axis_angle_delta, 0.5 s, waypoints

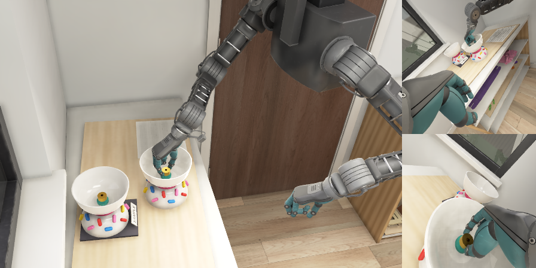R 580 36 128, 0 0 -100, 100 0 0, 10, tips 6 28 125, 23 61 126, 7 45 70, -10 41 62. L 320 448 212, 0 0 -100, -77 64 0, 30, tips 15 -25 124, 23 -69 126, 6 -69 125, -10 -40 66. Base. Camera 1007 1047 1183, -38 -68 -63, -89 45 4

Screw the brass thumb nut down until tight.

right position: 0.0 0.0 0.0; gripper: 1.2; thumb: 0.8 -0.3 0.0; index: -0.8 0.5 0.0; middle: 0.0 0.0 -0.1; ring: 0.0 0.0 0.0
left position: 0.0 0.0 0.0; gripper: 3.0; thumb: 0.0 0.0 0.0; index: 0.0 -0.1 0.0; middle: 0.0 -0.1 0.0; ring: 0.0 0.0 0.0
base: 0.0 0.0 0.0
